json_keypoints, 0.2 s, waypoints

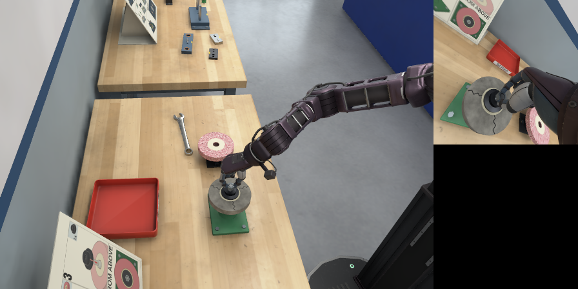R 574 -254 142, 0 0 -100, 91 -40 0, 5, tips 12 27 104, 16 52 105, 6 38 53, -8 34 49, -18 34 43. Base. Camera 864 322 940, -27 -65 -71, -94 33 5
{"arm": {"points": [574.9, -254.1, 262.3, 562.8, -249.3, 142.3, 586.0, -259.6, 142.3], "thumb": [11.8, 26.9, 104.5], "index": [16.1, 52.1, 105.1], "middle": [5.6, 37.6, 53.2], "ring": [-8.0, 33.9, 48.6], "little": [-18.1, 34.0, 43.5]}, "base": [0.0, 0.0, 0.000]}

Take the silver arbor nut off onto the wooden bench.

{"arm": {"points": [574.9, -254.1, 266.3, 565.3, -250.4, 146.3, 583.6, -258.5, 146.3], "thumb": [19.6, 50.9, 94.4], "index": [16.7, 31.1, 95.5], "middle": [5.6, 37.7, 53.1], "ring": [-8.1, 33.1, 49.1], "little": [-17.8, 34.1, 43.3]}}
